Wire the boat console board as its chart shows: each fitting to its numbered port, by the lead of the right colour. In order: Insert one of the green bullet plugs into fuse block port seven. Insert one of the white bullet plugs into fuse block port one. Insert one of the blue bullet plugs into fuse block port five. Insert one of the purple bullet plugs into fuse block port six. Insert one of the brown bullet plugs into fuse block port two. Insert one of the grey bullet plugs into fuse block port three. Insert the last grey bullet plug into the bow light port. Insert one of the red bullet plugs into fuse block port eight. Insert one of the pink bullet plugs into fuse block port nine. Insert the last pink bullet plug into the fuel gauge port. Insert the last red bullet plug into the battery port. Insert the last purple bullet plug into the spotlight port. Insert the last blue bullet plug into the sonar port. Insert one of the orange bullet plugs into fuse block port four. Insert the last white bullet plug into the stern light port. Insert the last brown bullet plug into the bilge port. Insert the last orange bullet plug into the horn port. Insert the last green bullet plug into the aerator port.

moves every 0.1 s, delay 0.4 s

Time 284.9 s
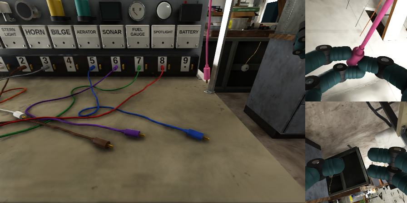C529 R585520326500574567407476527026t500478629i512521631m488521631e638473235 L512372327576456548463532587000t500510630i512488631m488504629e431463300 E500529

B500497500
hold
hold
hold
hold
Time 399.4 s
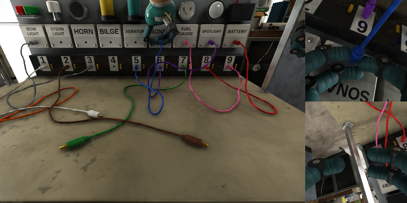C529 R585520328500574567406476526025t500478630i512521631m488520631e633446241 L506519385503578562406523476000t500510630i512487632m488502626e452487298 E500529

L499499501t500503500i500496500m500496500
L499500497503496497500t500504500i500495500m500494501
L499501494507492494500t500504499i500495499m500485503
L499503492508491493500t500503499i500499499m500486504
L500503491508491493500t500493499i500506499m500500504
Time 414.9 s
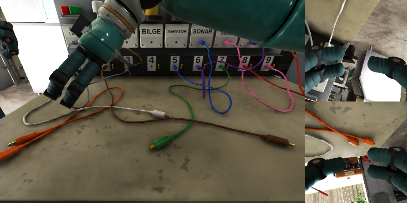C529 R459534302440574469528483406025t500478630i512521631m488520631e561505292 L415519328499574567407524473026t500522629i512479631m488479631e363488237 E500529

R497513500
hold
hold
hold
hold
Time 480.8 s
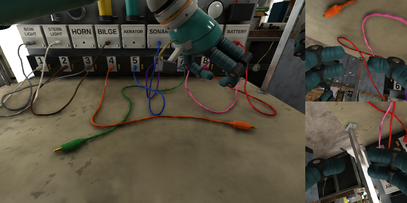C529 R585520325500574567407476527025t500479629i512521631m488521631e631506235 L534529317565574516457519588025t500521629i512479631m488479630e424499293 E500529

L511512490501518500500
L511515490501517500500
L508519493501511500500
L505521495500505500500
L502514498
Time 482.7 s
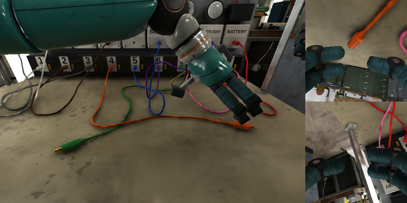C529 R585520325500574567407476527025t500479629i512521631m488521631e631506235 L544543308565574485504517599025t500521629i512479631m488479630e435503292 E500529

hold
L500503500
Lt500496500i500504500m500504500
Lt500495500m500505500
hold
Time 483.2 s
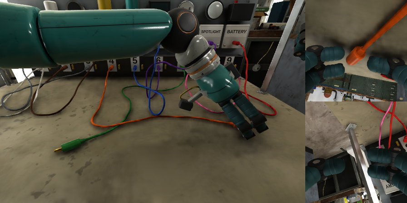C529 R585520325500574567407476527025t500479629i512521631m488521631e631506235 L548550306564574480511516598025t500521629i512479630m488479630e441507291 E500529

Lt500497500i500504500m500505500
Lt500498500i500504500m500505500
Lt500498500i500504501m500505500
Lt500497500i500499501m500505500
Lt500497500m500505500
Lt500497500m500505500
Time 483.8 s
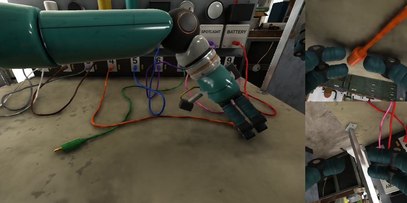C529 R585520325500574567407476527025t500479629i512521631m488521631e631506235 L549550306564574480511517598017t500517629i512481630m488484630e441507291 E500529

Lt500497500m500505500
Lt500497500m500505500
Lt500496500
hold
Lt500496500
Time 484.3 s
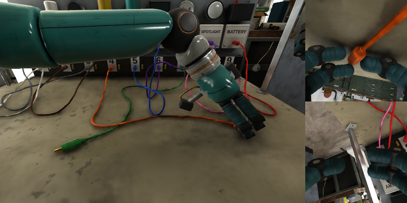C529 R585521325500574567407476527025t500479629i512521631m488521631e631506235 L549550306564574480511516598010t500513629i512481630m488491630e441507291 E500529

Lt500496500
Lt500499498i500502500m500502499
Lt500493494i500508497m500508495
Lt500487490i500513495m500513492
Lt500486489i500514494m500513491
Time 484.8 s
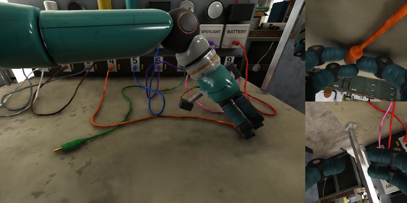C529 R585520325500574567407476527025t500479629i512521631m488521631e631506235 L549550306564574480511516598003t500508629i512481630m488496630e441507291 E500529

Li500515494m500511493
L499502500t500487490
hold
Lm500510494
L499501500
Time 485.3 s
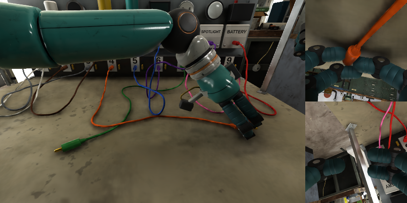C529 R585520325500574567407476527025t500479629i512521631m488521631e631506235 L549550306564574480511516598000t500505628i512481629m488501628e441507291 E500529

hold
hold
L499500500t500486490i500516493m500510493
L499498500
L500493500t500487491i500515493m500509494
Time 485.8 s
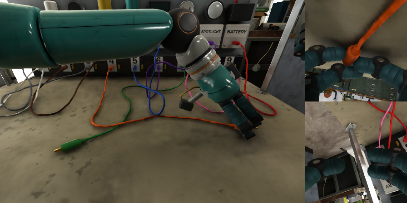C529 R585520325500574567407476527025t500479629i512521631m488521631e631506235 L549550306564574480511516598000t500505628i512481630m488502628e441507291 E500529

L500485500t500490493i500512495m500507496
L500479500
L500476500
L500477500e499486506
L500487501t500489492e499490504
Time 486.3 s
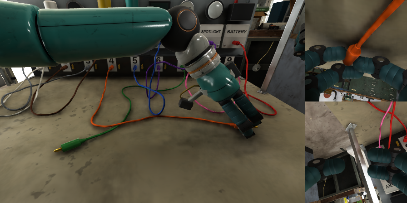C529 R585520325500574567407476527025t500479629i512521631m488521631e631506235 L548549306564574481511516598000t500505628i512482630m488502628e441506291 E500529

L500496500
hold
hold
L489495506500499500500
L477491512500497500500
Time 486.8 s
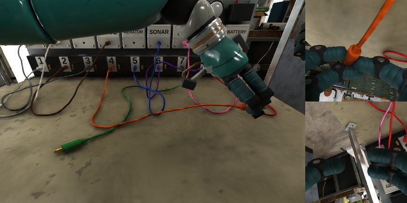C529 R585520325500574567407476527025t500479629i512521631m488521631e631506235 L548539306564574481511516598000t500506628i512482630m488502629e440501294 E500529

L467488516500492501500
L463486517499487501500
L462485517499484501500
L463486517499482501500
L464486517499482501500
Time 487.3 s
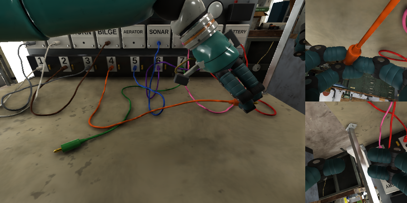C529 R585521325500574567407476527025t500479629i512521631m488521631e631506235 L543537308565574482509516598000t500505628i512482631m488502629e436500294 E500529

L465487516499482502500
L465486517499482502500
L465486517499482502500e472485493
L464486516499481501500
L465486516499481501500
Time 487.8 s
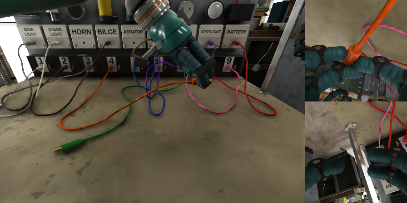C529 R585521325500574567407476527025t500479629i512521631m488521631e631506235 L523529318566575501479517596000t500505628i512482631m488502629e416496291 E500529

L465486517499482501500
L465486517499482501500
L465487517498482502500
L465488517498481502500
L465488517499481501500
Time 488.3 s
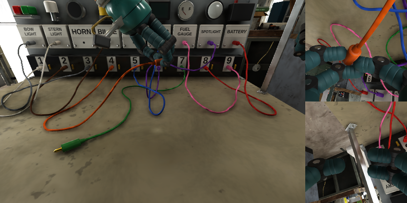C529 R585520325500574567407476527025t500479629i512521631m488521631e631506235 L504522327560577522447518583000t500505628i512482631m488502629e401489287 E500529

L464489517499482501500
L464491517498482501500
L464492518498481500500
L464493518498481500500
L464493518499481501500
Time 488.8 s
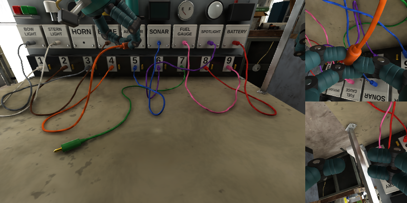C529 R585521325500574567407476527025t500479629i512521631m488521631e631506235 L485515337547579539421518559000t500505628i512482631m488502629e391482282 E500529

L464494518499482501500
L463495518498482500500
L463496518498482500500e494491495
L464498518499481500500
L464501518499481500500
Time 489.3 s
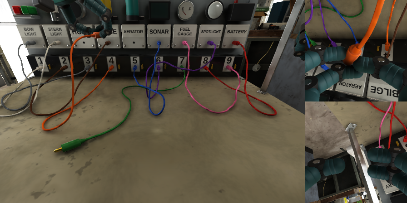C529 R585520325500574567407476527025t500479629i512521631m488521631e631506235 L465510347531581550406519528000t500505628i512482631m488502629e385478278 E500529

L465507519498482500500
L472515526498483500500
L481522533499484500500
L490520537500489500500t500488492i500513494m500508495
L496515537500495500500t500487490i500514493m500509493
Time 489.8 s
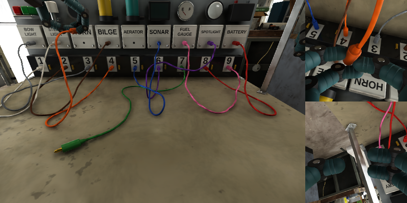C529 R585521325500574567407476527025t500479629i512521631m488521631e631506235 L446509356515582555402520497000t500505628i512482631m488502629e383475275 E500529

L499510531500498501500t500485489i500516492m500510493
L501507523t500485488m500511492
L502503512
Lt500486489m500510493
Lt500489492i500513494m500507495
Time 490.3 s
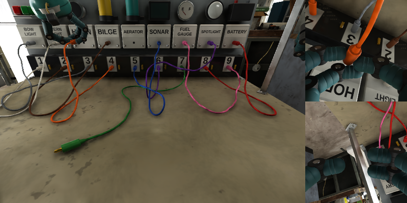C529 R585521325500574567407476527025t500479629i512521631m488521631e631506235 L434518374500584554407520470000t500505629i512482631m488502629e391479282 E500529

L500500500501500500500i500512494
L500500500
hold
Lm500507495
hold
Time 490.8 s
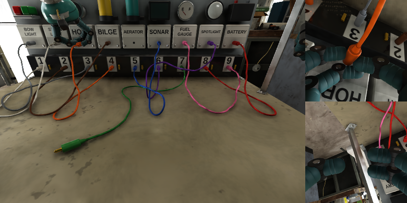C529 R585521325500574567407476527025t500479629i512521631m488521631e631506235 L434520380500584554407519470000t500505629i512482631m488502629e396480286 E500529

hold
hold
hold
L500494492t500492494i500509496m500505497
L502487483500501500500t500493496i500508497m500504498
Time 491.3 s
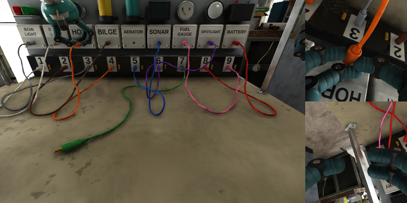C529 R585521325500574567407476527025t500479629i512521631m488521631e631506235 L434520380500584555407519470000t500505629i512482630m488502629e396480285 E500529

L507478476500504500500
L514473473500507500500t500491494i500510496m500506496
L522477471501512500500t500489492i500511495m500507495e487487491
L527487471501516500500t500488491i500512494m500509494
L529496470501519500500t500486489i500514493m500510493
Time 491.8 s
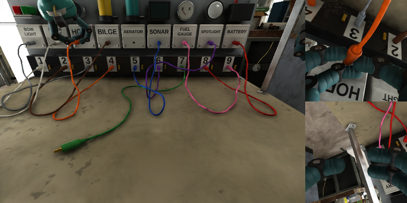C529 R585521325500574567407476527025t500479629i512521631m488521631e631506234 L435518378500583555407520470000t500505629i512483630m488502629e393479284 E500529

L530501470501519500500t500485488i500515492m500511492
L530504470502519500500m500510492
L529506471502519500500t500488491i500512494m500507494
L529508471502519500500t500489492m500507495
L530509471502519499500t500490493i500511495m500506496
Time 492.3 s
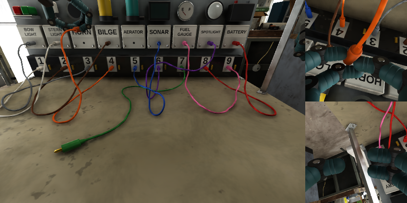C529 R585521325500574567407476527025t500479629i512521631m488521631e631506234 L447508361513582556402519494000t500506629i512483630m488502629e386475279 E500529

L529511471501519499500t500492494i500509496m500504497
L528512472501519500500t500490493i500511495m500506496
L528513472502519499500t500488492i500512494m500507495
L529514473502519499500
L528516473501519499500
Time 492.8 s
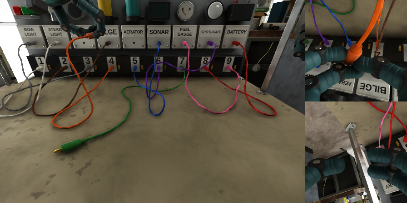C529 R585521325500574567407476527025t500479629i512521631m488521631e631506234 L463511345532580551406519529000t500506629i512483630m488502629e383478276 E500529

L527517473501519499500
L527518473502519499500
L528518473502519498500
L528518474501519498500
L527518474501519499500
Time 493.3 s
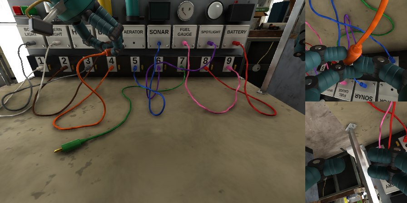C529 R585521325500574567407476527025t500479629i512521631m488521631e631506235 L479519330549578539422518561000t500505629i512482631m488502629e384484275 E500529

L527517474502519498500
L528519474501518498500
L530523475501517498500
L530527476501515499500
L527530482500510499500e521519506
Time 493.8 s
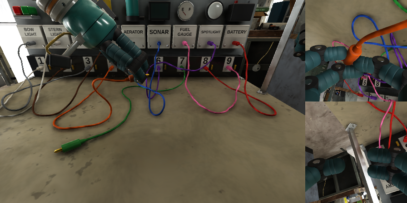C529 R585521325500574567407476527025t500479629i512521631m488521631e631506235 L493527316561576523446517582000t500505629i512482631m488502629e389492277 E500529

L522530490500504500500
L515526496500501500500
L509519500t500491493i500510495m500506496
L504510501t500497498i500504499m500502499
Lt500501500i500499500m500499500
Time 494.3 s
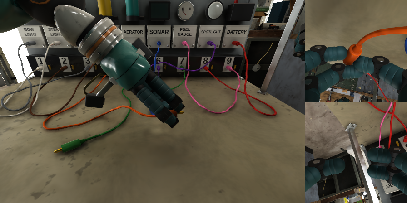C529 R585521325500574567407476527025t500479629i512521631m488521631e631506235 L510541302567574504476517595000t500505629i512482631m488502629e399501281 E500529

Lt500502500i500498500m500498500
Lt500503500i500496500m500497500
Lt500504500i500495500m500496500
Lt500513501i500489499m500481500
Lt500513501i500492499
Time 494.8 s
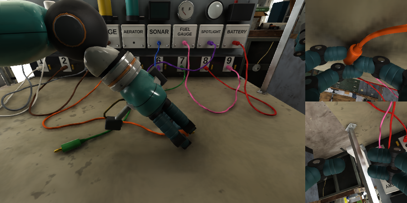C529 R585521325500574567407476527025t500479629i512521631m488521631e631506235 L515550301567574504477517596000t500506629i512482631m488501630e403507281 E500529

Li500497500m500485501
Lt500505499i500503500
Li500506500
Li500506500m500498500
hold
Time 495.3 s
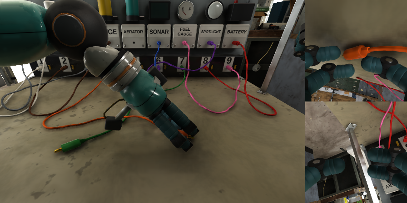C529 R585521325500574567407476527025t500479629i512521631m488521631e631506235 L515550301567574504476517596015t500514630i512474631m488491630e403507281 E500529

Li500503500
L500499500
L499493500
L496486499
L489483498
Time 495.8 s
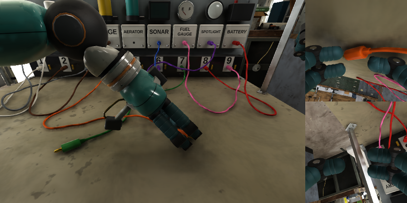C529 R585521325500574567407476527025t500479629i512521631m488521631e631506235 L515550301567574504476517596026t500522629i512478631m488480631e403507281 E500529

L483485497
L488490498
hold
hold
hold
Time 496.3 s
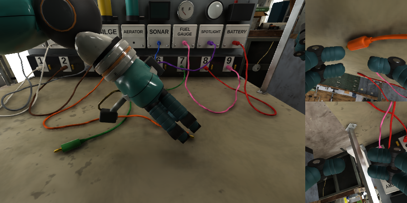C529 R585521325500574567407476527025t500479629i512521631m488521631e631506235 L513545300567574504476517596026t500522629i512480630m488479631e401504281 E500529

L500501500
L501502501
L501502501
hold
hold
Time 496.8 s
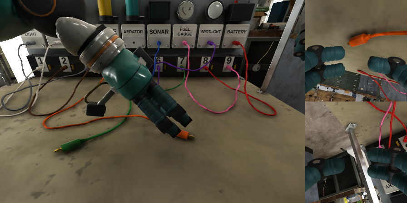C529 R585521325500574567407476527025t500479629i512521631m488521631e631506235 L510542300567574504476517596026t500522629i512480630m488479631e398502280 E500529

L501503501501507501500
L503505502501514501500
L505505503500516500500
L504505503500516500500
L504505502500516500500
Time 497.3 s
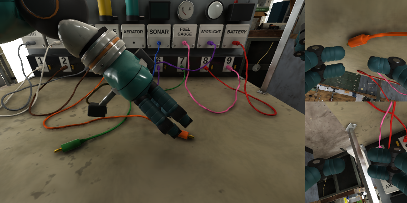C529 R585521325500574567407476527025t500479629i512521631m488521631e631506235 L510543300567574504476517596026t500522629i512480630m488479631e398502280 E500529

L503505501500516500500
L504507501500515500500
L504509501500513500500
L503511500500508500500
L502512499
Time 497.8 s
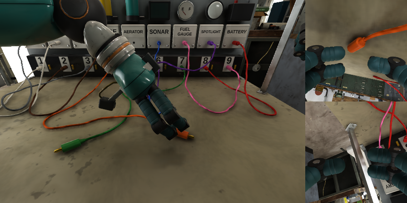C529 R585521325500574567407476527025t500479629i512521631m488521631e631506235 L512546301565574485504516599026t500522629i512480630m488479631e403501284 E500529

L501509499
hold
hold
Lt500496500i500503502m500504500
Lt500495500m500505500
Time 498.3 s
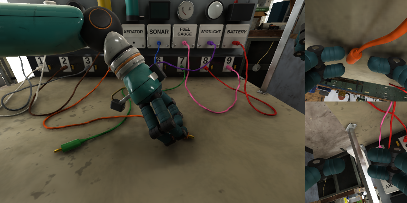C529 R585521325500574567407476527025t500479629i512521631m488521631e631506235 L513551301562574473523516596026t500522629i512480630m488479631e409504285 E500529

Lm500505500
L500503501t500497500i500504501m500505500
Lt500497500i500504501m500505500
Lm500505500
Lt500497500i500504501m500505500
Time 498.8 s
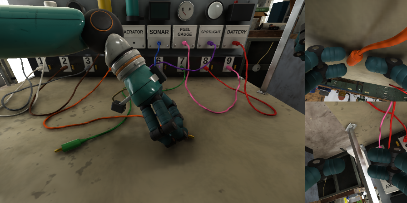C529 R585521325500574567407476527025t500479629i512521631m488521631e631506235 L514551301562574473523516596020t500518629i512481629m488483631e410504286 E500529

Lt500497500i500504501m500501500
Lt500497500i500504501m500499500
Lt500499499i500502500m500502499
Lt500493495i500507497m500508496
hold
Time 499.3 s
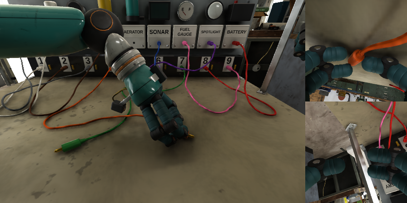C529 R585521325500574567407476527025t500479629i512521631m488521631e631506235 L514551301562574473523516596013t500515629i512482630m488489631e410504286 E500529

Lm500507497
Lt500495498i500506499m500504499
Lt500494497i500507498m500503499
Li500508499m500503500
L499502500t500493496i500509498m500503499
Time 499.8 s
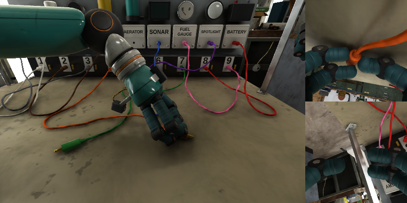C529 R585521325500574567407476527025t500479629i512521631m488521631e631506235 L514551301562574473523516596004t500510627i512485628m488495627e410504286 E500529

Lt500492495i500510497m500503499
L500502500t500491495i500511497m500503499
Lt500490494i500512496m500503499
L500501500m500504499
L500499500t500489493i500513495m500504498
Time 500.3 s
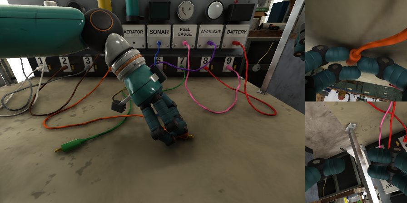C529 R585521325500574567407476527025t500479629i512521631m488521631e631506235 L514551301562574473523516596001t500510628i512485629m488499627e410504286 E500529

L500495500t500488492i500514494m500505497
L500486499i500515494m500505497
L500479500t500490494i500513494m500503498
L500476500t500493496i500511496m500501500e498485506
L500478500i500511495
L500486500
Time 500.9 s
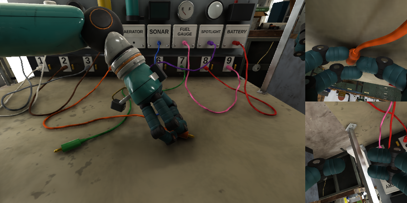C529 R585521325500574567407476527025t500479629i512521631m488521631e631506235 L513550301561574473522516596000t500509628i512484630m488500627e410503286 E500529

Lt500492495i500511495m500502499
hold
hold
hold
L491495507500498500500
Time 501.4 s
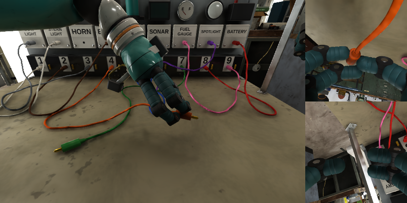C529 R585520325500574567407476527025t500479629i512521631m488521631e631506235 L513539301562574473522516596000t500509629i512485631m488500628e408497288 E500529

L481490514500496500500
L474487519500491500500
L472486520499486501500
L473486519499482501500
L475487518499482500500
L475488517499482500500
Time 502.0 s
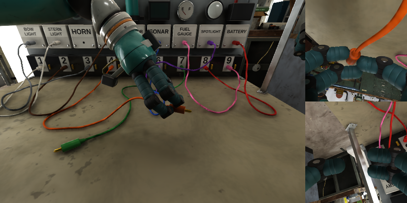C529 R585520325500574567407476527025t500479629i512521631m488521631e631506235 L509537304562574475519516597000t500509629i512485631m488500628e405496287 E500529

L475488518499482500500e477484487
L476487517500482500500
L476487517500482500500
L476488517499481500500
L476488517499481500500
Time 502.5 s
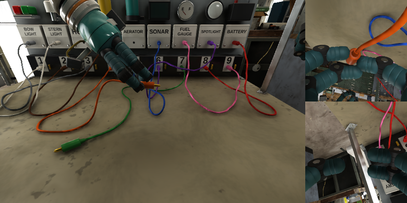C529 R585520325500574567407476527025t500479629i512521631m488521631e631506235 L495530314566575494489518598000t500509629i512485631m488500628e392490281 E500529

L476487517499482500500
L476487517499482499500
L476488517500482499500
L476489517500482500500
L476488518499482500500
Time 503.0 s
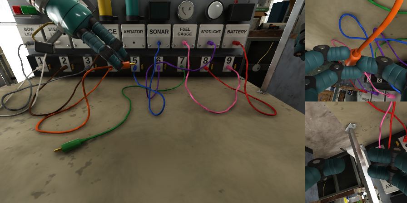C529 R585521325500574567407476527025t500479629i512521631m488521631e631506235 L482523324564575516456519588000t500509629i512485631m488500628e382482274 E500529

L476488518499482500500
L476489518500482500500
L476490518500482500500
L475491518499481500500
L475492518499481499500
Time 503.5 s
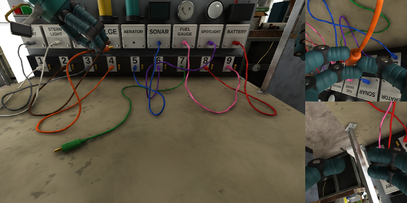C529 R585521325500574567407476527025t500479629i512521631m488521631e631506235 L469516334556575536429520568000t500509629i512485631m488500628e376476268 E500529

L476493518500482499500
L475494519500482500500
L475496519500482500500e501495501
L476499519500482500500e502496503
L475503519500481500500
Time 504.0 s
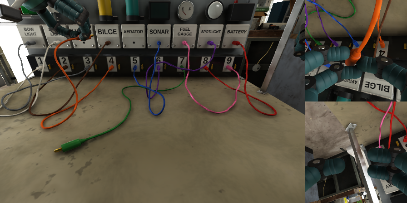C529 R585521325500574567407476527025t500479629i512521631m488521631e631506235 L455511344541575552411522539000t500509629i512485631m488500628e374472266 E500529

L478508520500481499500
L483511526500482499500
L489516531500483500500
L495515536500488500500i500512494m500503498
L498513537500494500500t500490494i500513493m500504498
